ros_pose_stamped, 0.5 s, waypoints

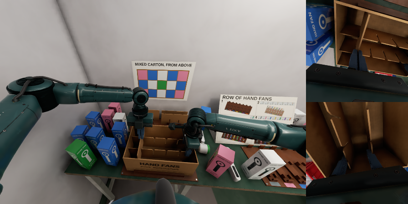R 405 -131 94, 0 0 -100, 100 2 0, 53. L 414 92 151, -21 0 -98, 1 -100 0, 2. Base. Head 5 36. Camera 116 8 577, 81 7 -59, 9 -100 0
right_pose: {position: {x: 0.4053, y: -0.1310, z: 0.0937}, orientation: {x: -0.701, y: -0.714, z: -0.003, w: 0.000}}
right_gripper: {position: 0.0532}
left_pose: {position: {x: 0.4145, y: 0.0921, z: 0.1510}, orientation: {x: -0.995, y: -0.005, z: 0.103, w: 0.002}}
left_gripper: {position: 0.0020}
base: {forward: 0.0000, left: 0.0000, turn_left: 0.000}
head: {pan: 0.087, tilt: 0.630}

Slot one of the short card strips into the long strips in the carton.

right_pose: {position: {x: 0.4050, y: -0.1312, z: 0.0935}, orientation: {x: -0.701, y: -0.713, z: -0.003, w: 0.000}}
left_pose: {position: {x: 0.4149, y: 0.0923, z: 0.1094}, orientation: {x: -0.995, y: -0.005, z: 0.103, w: 0.002}}
left_gripper: {position: 0.0000}
base: {forward: -0.0001, left: -0.0001, turn_left: 0.000}
